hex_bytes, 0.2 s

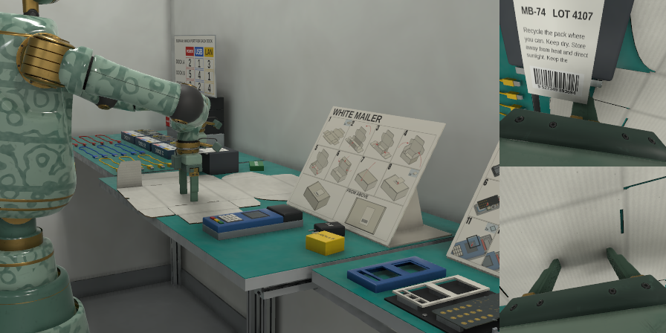R -175 435 1779, 0 100 0, 40 0 -92, 86. L -188 414 2097, -7 99 14, 36 15 -92, 0. Base. Camera 450, 0 20 98, 100 0 0

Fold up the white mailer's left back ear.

80080080080080080037D8018138D2808807811FFF800800800
